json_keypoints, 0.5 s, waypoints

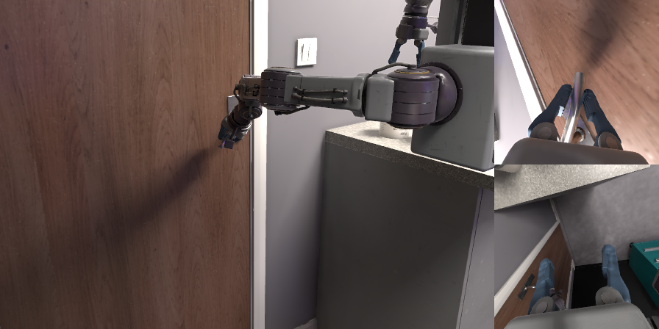R 325 -164 1190, 6 7 -100, -100 -4 -6, 72. L 651 206 968, 73 -5 -68, 61 50 62, 14. Base. Camera -447 939 1332, 76 -56 -32, -59 -80 0
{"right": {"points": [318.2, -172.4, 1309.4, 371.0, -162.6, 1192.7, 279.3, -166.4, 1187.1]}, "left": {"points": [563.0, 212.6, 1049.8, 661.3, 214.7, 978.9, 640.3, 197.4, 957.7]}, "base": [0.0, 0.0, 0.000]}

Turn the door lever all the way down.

{"right": {"points": [317.9, -174.2, 1310.0, 370.7, -164.7, 1193.2, 278.9, -168.5, 1187.7]}, "left": {"points": [503.9, 221.5, 1036.5, 596.2, 208.3, 960.4, 582.9, 199.5, 948.3]}, "base": [0.3, 0.0, -0.001]}
